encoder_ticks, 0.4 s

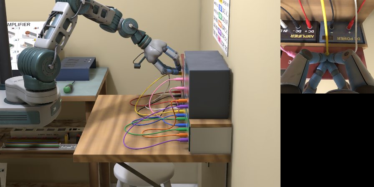R joints 53 -105 33 92 38 15 -18, 647 168 149, 76 1 -65, 45 72 53, 4, tips 0 -14 155, 14 0 155, 0 9 152, -9 0 152. Torso joints 552. Base. Camera 567 -1697 604, -4 96 -29, 100 3 -2
2649,856,2420,3097,2478,2222,1842,4,0,-14,155,14,0,155,0,9,152,-9,0,152,552,0,0,2048

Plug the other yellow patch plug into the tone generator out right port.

2660,841,2438,3112,2500,2150,1862,0,0,6,142,-17,0,132,0,-15,134,16,0,134,552,0,0,2048
